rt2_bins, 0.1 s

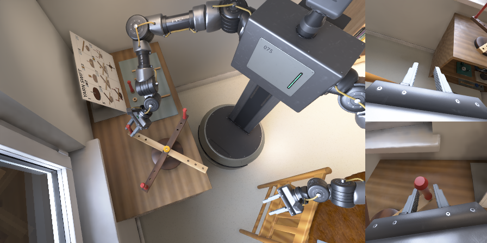R 625 -365 121, 72 -13 -68, -18 -98 0, 37. L 466 341 151, 68 -31 -67, -42 -91 0, 41. Base. Camera 729 47 1142, -29 -23 -93, -67 75 2

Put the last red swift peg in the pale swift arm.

0 123 129 135 128 128 128 170 128 128 128 128 128 128 161 128 128 128
